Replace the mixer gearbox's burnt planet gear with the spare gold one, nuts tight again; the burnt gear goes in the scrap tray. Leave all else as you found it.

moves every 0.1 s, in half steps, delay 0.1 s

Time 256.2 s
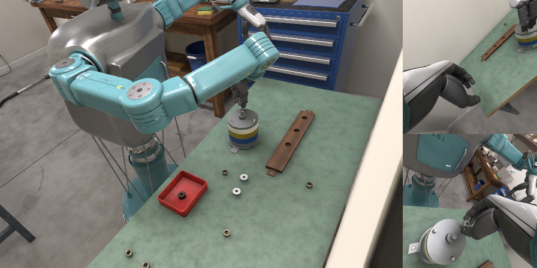C541 R515624422500600500476500597015t515532624i524562625m506562625e461584371 L535612488500600500421500561030t515476625i523430626m506431625e506574575

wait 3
R501508499
R503516497
R501518496
R500514500
R500508500
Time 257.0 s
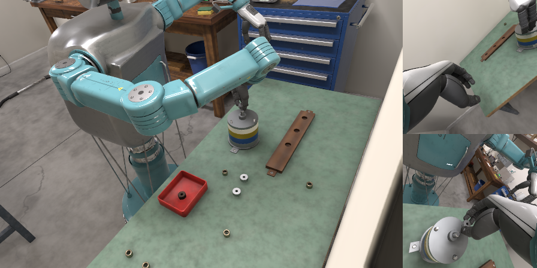C541 R515627421500600500476500597015t515532624i524562626m506562625e461586371 L535612488500600500421500561030t515476625i523430626m506431625e506574575

hold
hold
R500502500500548500500e469494462
R499502499500596500500t500511497
R497500497501610499500
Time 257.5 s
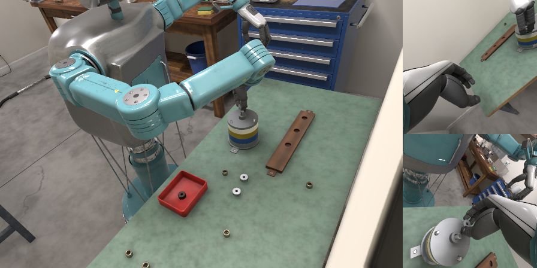C541 R515627421500600499498501600015t515532624i524562625m506561625e459586368 L535612488500600500421500561030t515476625i523430626m506431625e506575575

R499500499501604499500e440460450
R500500500501596499500
R500500500501590499500e466440484
R500500500501586499500
R500500500501586501500e499446513
